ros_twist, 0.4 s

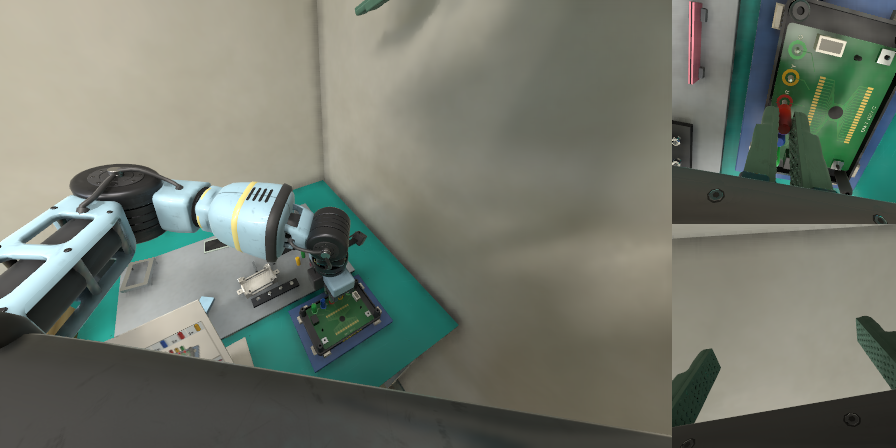R 632 53 1461, 76 56 -33, -17 -33 -93, 110. L 378 57 926, 0 0 -100, -79 -61 0, 11. Base. Camera 127 11 1418, 69 9 -71, 14 -99 0

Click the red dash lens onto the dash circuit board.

right_twist: {linear: {x: 0.000, y: 0.000, z: 0.000}, angular: {x: 0.00, y: 0.00, z: 0.00}}
right_gripper: {position: 0.110}
left_twist: {linear: {x: 0.000, y: 0.000, z: -0.036}, angular: {x: 0.00, y: 0.00, z: 0.00}}
left_gripper: {position: 0.000}
cmd_vel: {linear: {x: 0.000, y: 0.000}, angular: {z: 0.000}}
